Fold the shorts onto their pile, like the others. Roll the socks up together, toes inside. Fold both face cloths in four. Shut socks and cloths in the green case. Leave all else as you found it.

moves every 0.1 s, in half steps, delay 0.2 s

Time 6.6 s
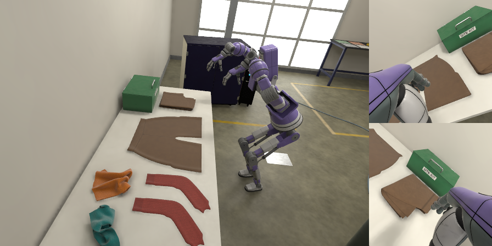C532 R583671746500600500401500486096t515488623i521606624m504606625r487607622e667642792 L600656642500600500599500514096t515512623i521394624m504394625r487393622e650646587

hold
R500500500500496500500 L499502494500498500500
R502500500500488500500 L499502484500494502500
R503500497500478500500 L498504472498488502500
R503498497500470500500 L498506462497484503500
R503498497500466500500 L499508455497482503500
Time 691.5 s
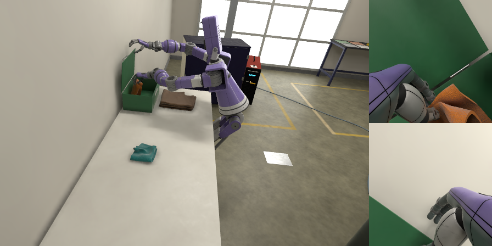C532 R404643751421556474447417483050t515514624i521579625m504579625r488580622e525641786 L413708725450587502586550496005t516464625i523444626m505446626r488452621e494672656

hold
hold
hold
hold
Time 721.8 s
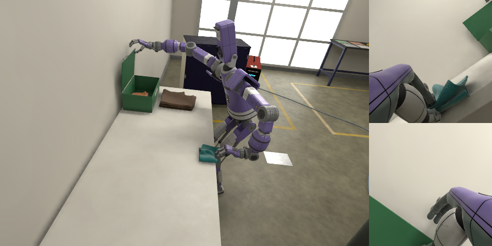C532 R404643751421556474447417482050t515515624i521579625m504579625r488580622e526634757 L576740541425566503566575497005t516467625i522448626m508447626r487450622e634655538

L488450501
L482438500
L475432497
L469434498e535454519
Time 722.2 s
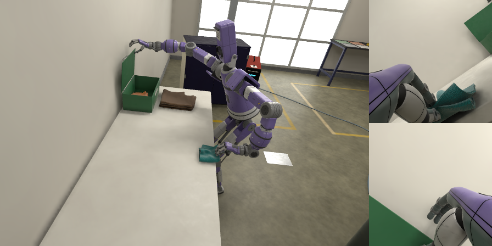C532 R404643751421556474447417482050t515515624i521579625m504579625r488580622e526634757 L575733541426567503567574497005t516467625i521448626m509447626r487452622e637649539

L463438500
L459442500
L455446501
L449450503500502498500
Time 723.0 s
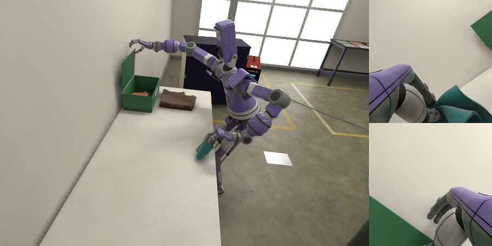C532 R404643751421556474447417482050t515515624i521579625m504579625r488580622e526634757 L557709541428569504569572496005t516467625i521448626m509447626r487452622e647634545

L437466511499504494500
L437468513499504494500
L436468516498504492500
L436470516498506492500
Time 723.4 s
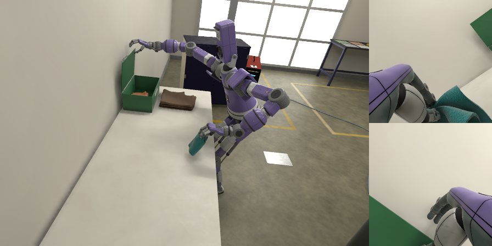C532 R404643751421556474447417482050t515515624i521579625m504579625r488580622e526634757 L544702544431573505572569494005t516467625i521448626m509447626r487452622e646633545

L436470518498506492500
L437470520498506492500
L439470521500506492500
L441472521498506492500
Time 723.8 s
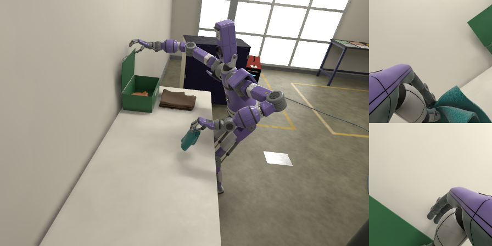C532 R404643751421556474447417482050t515515624i521579625m504579625r488580622e526634757 L531697547436577507576564491005t517467625i521448626m508447626r487452621e643636542

L449476519498506492500
L456478515499504494500
L458480515499502494500
L453474520499498496500
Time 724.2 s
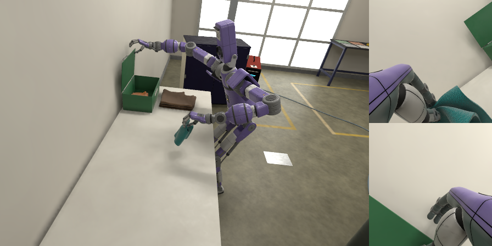C532 R404643751421556474447417482050t515515624i521579625m504579625r488580622e526634757 L519691551441581510579559487005t517467625i521448626m508447626r487452621e636641539

Re502500500 L446468526501492496500e465546487
L443462529501486496500
L444464526499482496500
L445460528500480498500
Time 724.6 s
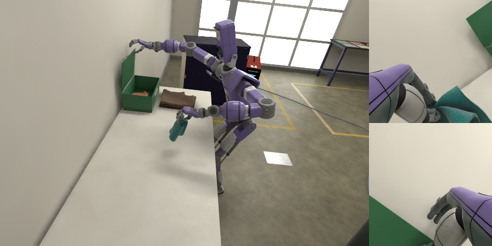C532 R404643751421556474447417482050t515515624i521579625m504579625r488580622e526634757 L509686556445583508582556490005t517467625i521448626m508447626r487452621e629646536

L445462530499480496500
L447462532499480496500
L448464534499482496500
L450462535499482496500
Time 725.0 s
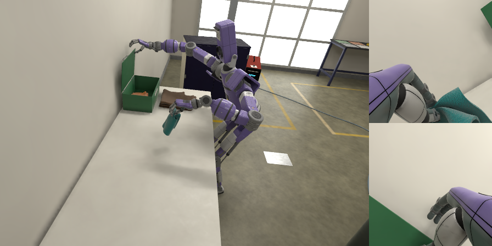C532 R404643751421556474447417482050t515515624i521579625m504579625r488580622e526634757 L498678562446584500584554501005t516467625i521449626m508447626r487452621e615667536

L450462535499482496500
L456464532499482496500
L461468529500484498500
L472476522500488498500
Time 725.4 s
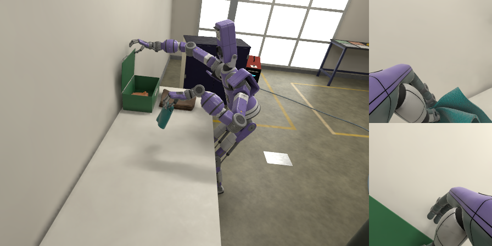C532 R404643751421556474447417482050t515515624i521579625m504579625r488580622e526634757 L487670568449586494585551512005t515467625i521449626m508447626r487452621e594676541

L481484516500492498500
L491490508
Lt505460481
hold
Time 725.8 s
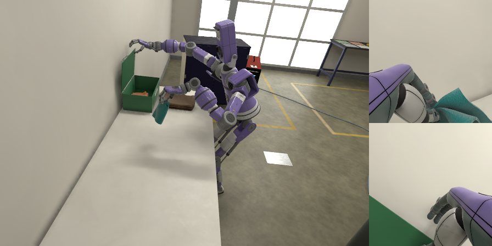C532 R404643751421556474447417482050t515515624i521579625m504579625r488580622e526634757 L482666573451587490585550519004t515467625i521449626m508447626r487452621e580677546

L500500500
hold
hold
hold
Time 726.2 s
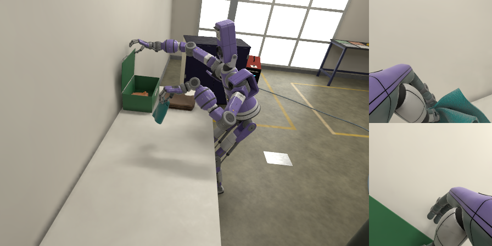C532 R404643751421556474447417482050t515515624i521579625m504579625r488580622e526634757 L482666573451587490585550519005t515467625i521449626m508447626r487452621e579677546

hold
hold
hold
hold
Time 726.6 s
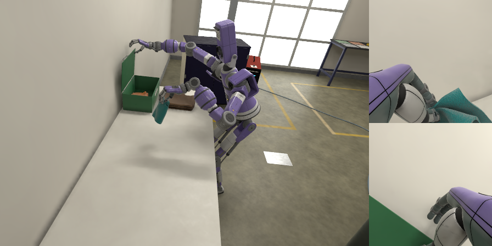C532 R404643751421556474447417482050t515515624i521579625m504579625r488580622e526634757 L482666573451587490585550519005t515467625i521449626m508447626r487452621e579677546

hold
hold
hold
hold
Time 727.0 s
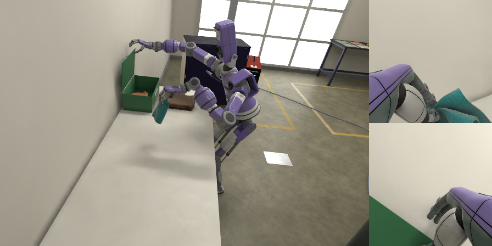C532 R404643751421556474447417482050t515515624i521579625m504579625r488580622e526634757 L482666573451587490585550519005t515467625i521449626m508447626r487452621e579677546

hold
hold
hold
hold
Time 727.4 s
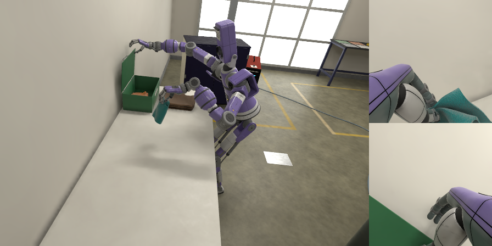C532 R404643751421556474447417482050t515515624i521579625m504579625r488580622e526634757 L482666573451587490585550519005t515467625i521449626m508447626r487452621e579677546

hold
R500500498
R499500494 B500499498
R498500488500498500500 B501499496
R496500482 B502498495
